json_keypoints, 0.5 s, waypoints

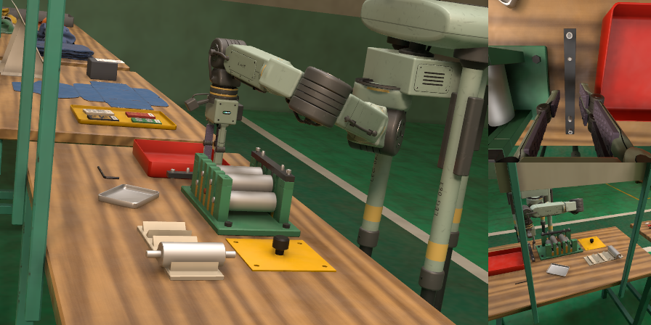R 554 -138 64, 0 0 -100, -7 -100 0, 34. Base. Camera 1220 1562 474, -39 -90 -22, -92 37 13
{"arm": {"points": [553.3, -138.3, 184.2, 555.8, -111.3, 64.3, 552.0, -165.0, 64.2]}, "base": [0.0, 0.0, 0.000]}

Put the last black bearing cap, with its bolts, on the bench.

{"arm": {"points": [540.7, -85.5, 266.0, 553.3, -61.1, 146.1, 528.0, -108.7, 145.8]}, "base": [0.0, -0.1, 0.000]}
